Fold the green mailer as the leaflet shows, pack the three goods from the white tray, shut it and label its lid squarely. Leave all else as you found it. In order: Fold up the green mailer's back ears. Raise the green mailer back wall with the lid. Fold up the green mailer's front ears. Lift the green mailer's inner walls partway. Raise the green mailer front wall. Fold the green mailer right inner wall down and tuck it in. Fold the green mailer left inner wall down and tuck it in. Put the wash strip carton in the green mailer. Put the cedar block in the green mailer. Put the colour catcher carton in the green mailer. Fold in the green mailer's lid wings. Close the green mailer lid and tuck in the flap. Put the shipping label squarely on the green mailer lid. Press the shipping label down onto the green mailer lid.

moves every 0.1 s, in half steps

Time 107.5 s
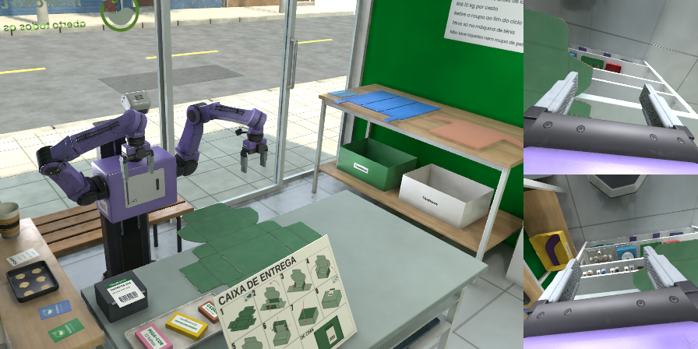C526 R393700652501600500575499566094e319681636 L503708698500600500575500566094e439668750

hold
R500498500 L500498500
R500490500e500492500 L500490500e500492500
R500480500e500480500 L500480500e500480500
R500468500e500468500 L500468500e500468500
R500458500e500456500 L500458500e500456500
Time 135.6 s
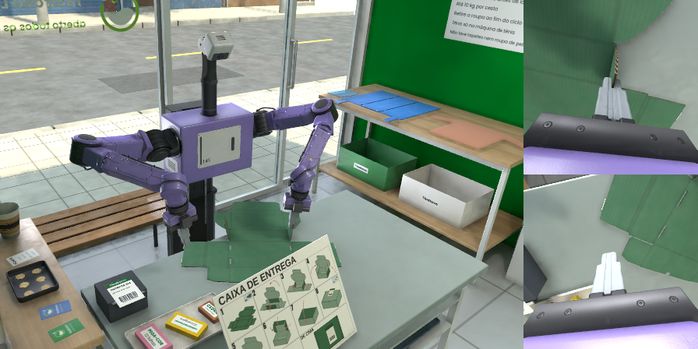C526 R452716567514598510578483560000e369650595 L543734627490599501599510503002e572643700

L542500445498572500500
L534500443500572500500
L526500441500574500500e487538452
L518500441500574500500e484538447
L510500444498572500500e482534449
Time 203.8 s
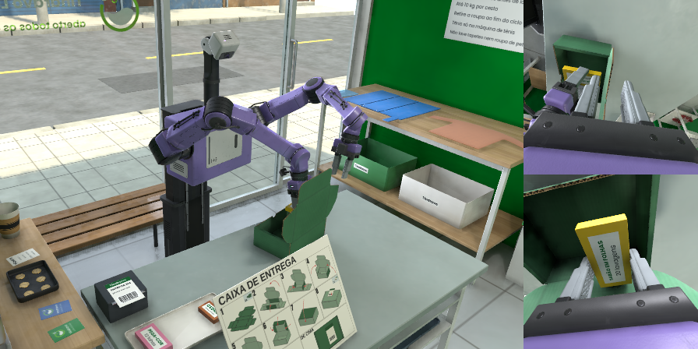C526 R552719632516598487562500578054e473622620 L583686643482597481578502438034e565630733

hold
hold
L500500502
L500498502
hold
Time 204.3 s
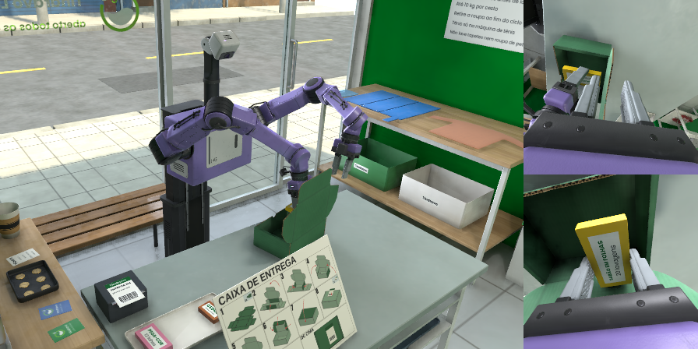C526 R552719632516598487562500578054e473622620 L583686644482597481578502438034e565630733

hold
L502500500
hold
hold
hold
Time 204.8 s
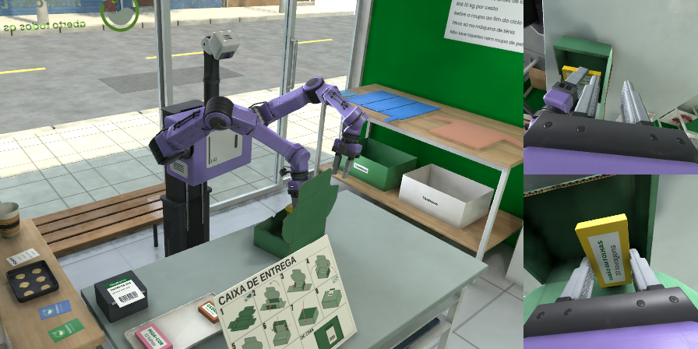C526 R552719632516598487562500578054e473622620 L584686644482597481578502438034e565630733

R500538502
R502578502
R500614502e546552511
R502624500498500500500e548560511
R500612500 L500500500
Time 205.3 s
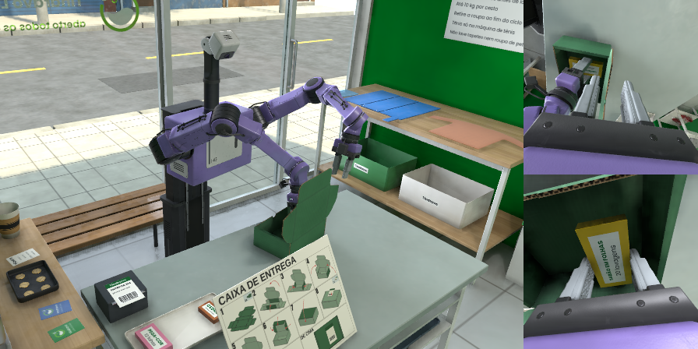C526 R552735632516598487562500578054e479628621 L584686644482597481578502438034e565630733

R498588502
R498558500
R498534500500500500514e510522494
Re504514490
hold
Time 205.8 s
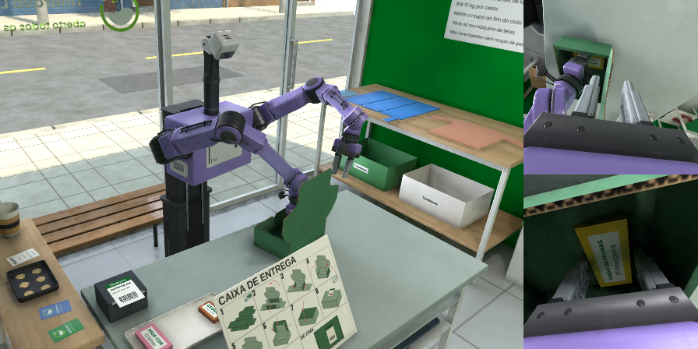C526 R552744632516598487562501578068e483635621 L584686644482597481578502438034e565630733

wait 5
R500500500
L498500498
hold
hold
R500454500
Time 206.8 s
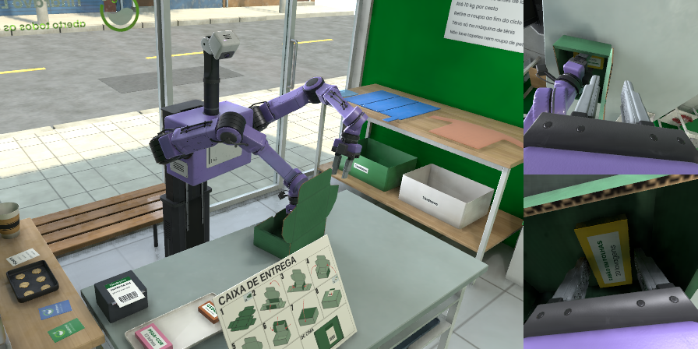C526 R552745632516598487562501578068e483635621 L583686644482597481578502438034e565630733

R500408500
R496366496e446430484
R484356488e437426476
R453380459502502502500e421430456
R420416426504502504500e408438437
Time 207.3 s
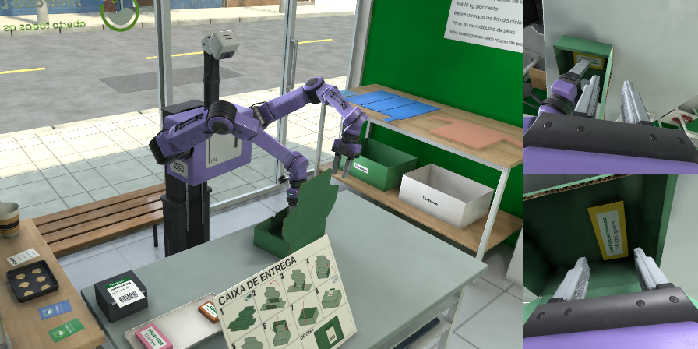C526 R550725631516598487562500578068e474624618 L583686644482597481578502438034e565630733

R391452397506504506500e394448423
R374478380506504506500e386462415
R366490376506504506500e381474414
R364496374506504508500e376484418
R362498376506504508500e372494424
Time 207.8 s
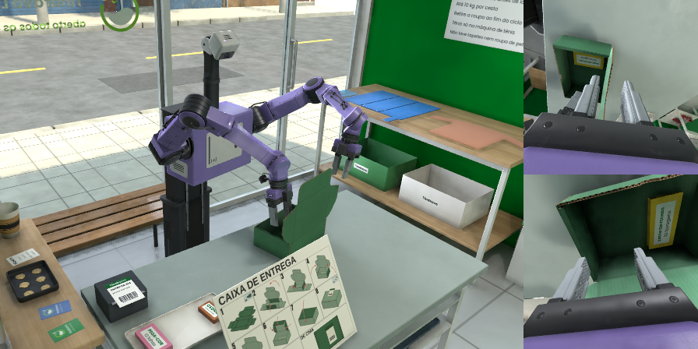C526 R529718610513599490564500577068e453616603 L583686643482597481578502438034e565630733

R362498374506504508500e368502430
R364500374506504508500e364512436
R366500370504504508500e364522444
R376500362504504508500e373532450
R390500355504504508500e387540455
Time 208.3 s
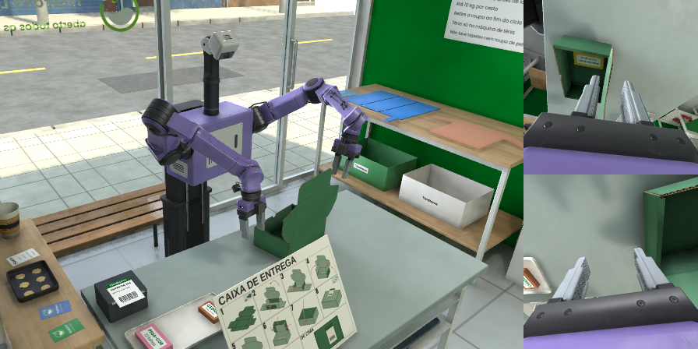C526 R504718586509599493566500575068e428618591 L583686643482597481578502438034e565630733

R409502343506504508500e413548459
R423504334506504508500e437552462
R433504326506504508500e461554465
R439502322506504508500e481554465
R441502320504504508500e497554468
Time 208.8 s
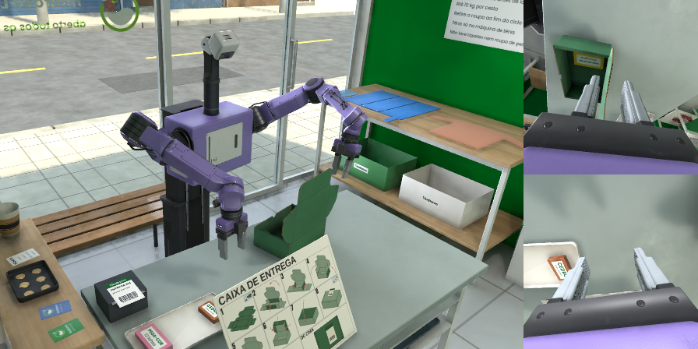C526 R490718556505600497568499574068e415628584 L583686643482597481578502438034e565630733

R441500320504504508500e513554468
R443502320504504508500e529556469
R445502328504504506500
R458502373502504504500
R472502423
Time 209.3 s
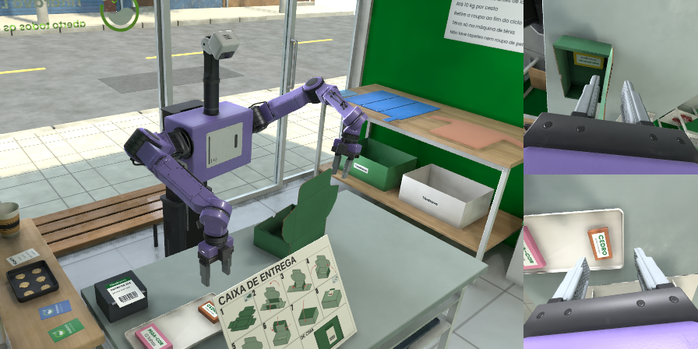C526 R480718524500600500569500572068e420638578 L583686643483597481578502438034e565630733

hold
hold
hold
hold
R500542496
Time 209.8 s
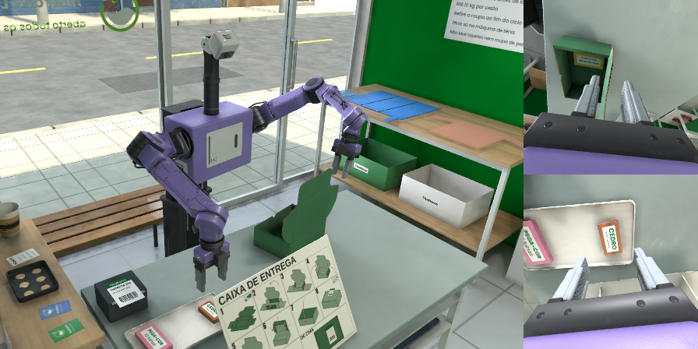C526 R478718520500600500570500571068e421639577 L583686644482597481578502438034e565630733

R500584496
R500614498
R500616498
R500606500500500500500
R500590500e518544489
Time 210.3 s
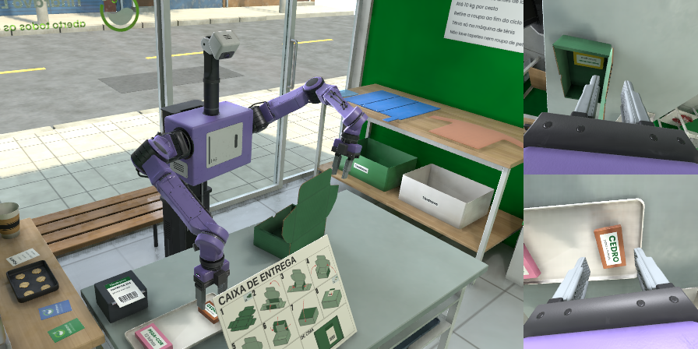C526 R478735519500600500570500571068e425646575 L583686643482597481578502438034e565630733

R500564500e512536490
R500542500
hold
hold
hold
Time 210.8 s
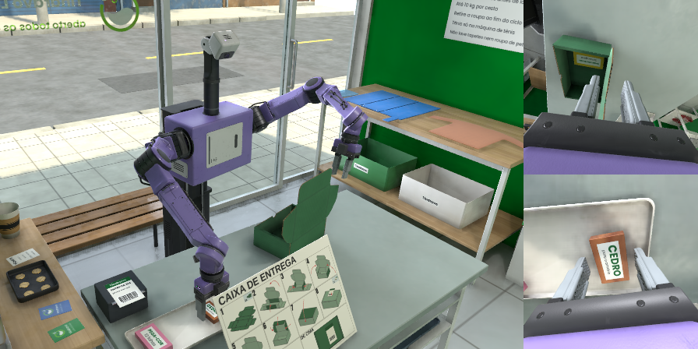C526 R478744519500600500570500571068e427651574 L583686643482597481578502438034e565630733

R500500500500500500460
R500500500500500500460
R500500500500500500460
R500500500500500500490
R500500502500500500490
R500500502500500500490
hold
R500500500
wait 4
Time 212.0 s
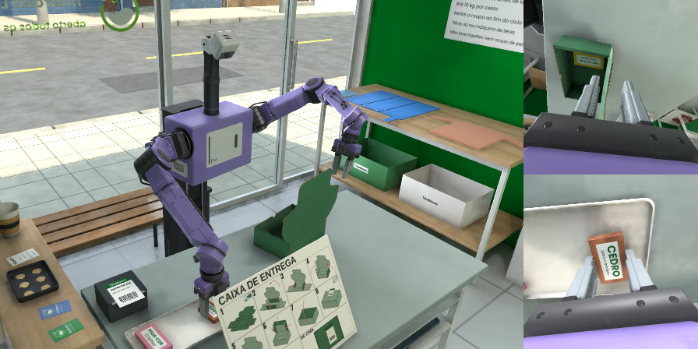C526 R478744519500600500570500571044e427651574 L583686643482597481578502438034e565630733

R500474500
R500446500
R500404502
R502376512
R513374542
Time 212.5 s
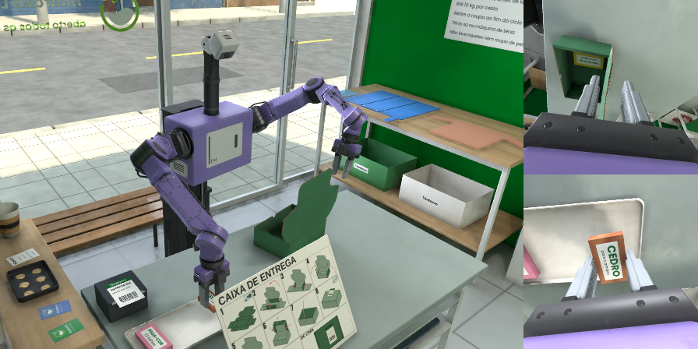C526 R478731520500600500570500571044e424645575 L583686643482597481578502438034e565630733

R524392579e461432527
R535428617502498502500e463436529
R542460643502496502500e471442529
R545484657e483448528
R547494663502496500500e497450528
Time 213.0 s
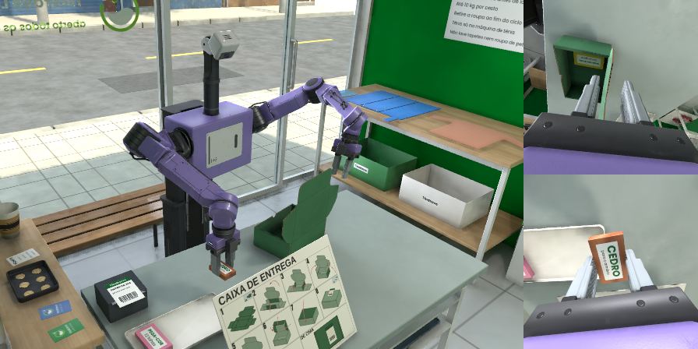C526 R485719542500600499569501572044e419633580 L583686643482597481578502438034e565630733

R549498668502496500500e507452528
R549500668502496500500e519452531
R553500668e535454531
R557500664500496500500e551456532
R571500658502496500500e571460534
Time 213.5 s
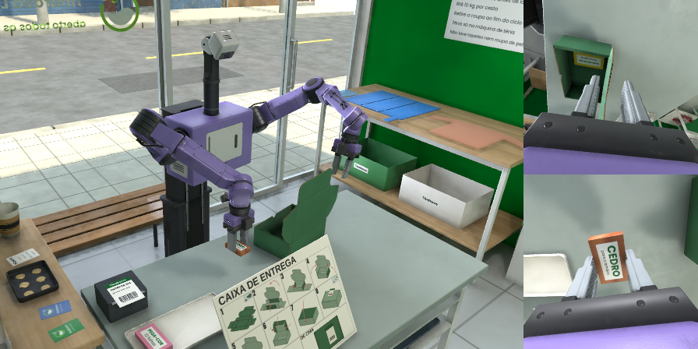C526 R495719572499600499567501574044e423624586 L583686643482597481578502438034e565630733

R584502649502496500500e589468537
R600502641502496500500e607478539
R610504633502496500500e617486542
R618502630e621494548
R622502628502496498500e623504552
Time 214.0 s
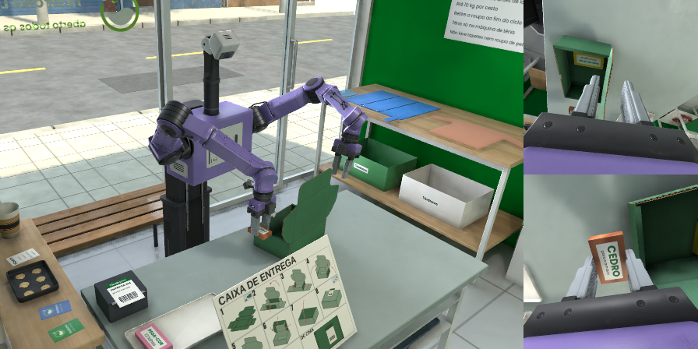C526 R514719597499600499566501575044e442619594 L583686643482597481578502438034e565630733

R624502628502496498500e620512558
R624502628500494498500e616518563
R622502628e614526569
R622502628502496498500e610534573
R622502628502496498500e606542579
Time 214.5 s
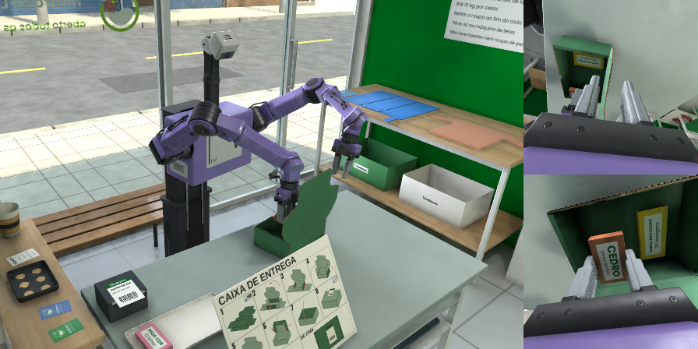C526 R537719619499600499564501577044e464623605 L583686643482597481578502438034e565630733

R618502622502496498500e598548579
R587502595
R552502560
R523500529
hold
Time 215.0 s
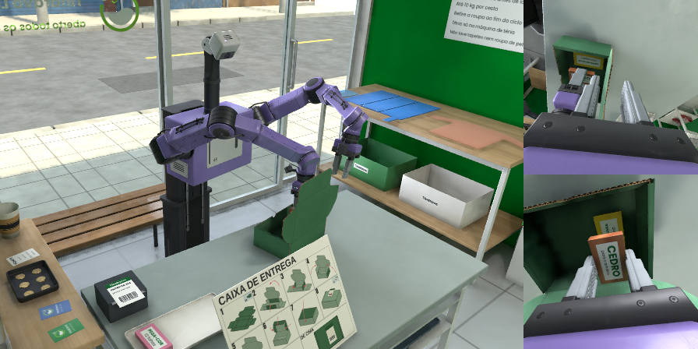C526 R551720633499600500562501578044e477629616 L584686644482597481578502438034e565630733

hold
hold
R502534504
R502566504
R500592504500500498500
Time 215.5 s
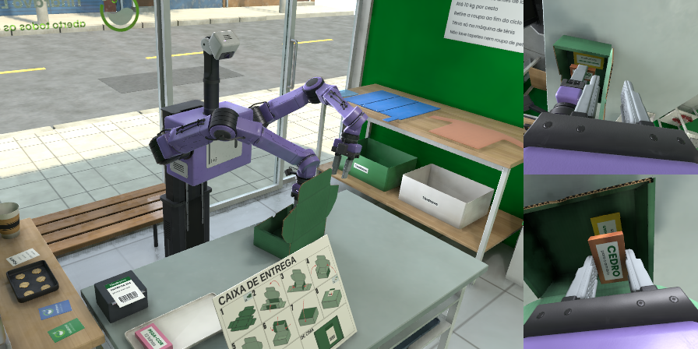C526 R551725634499600500562501578044e478630616 L583686644482597481578502438034e565630733

R500598500
R500586500
R498570500e518538495
R500546502e512528494
R498528500500500500513e508520494
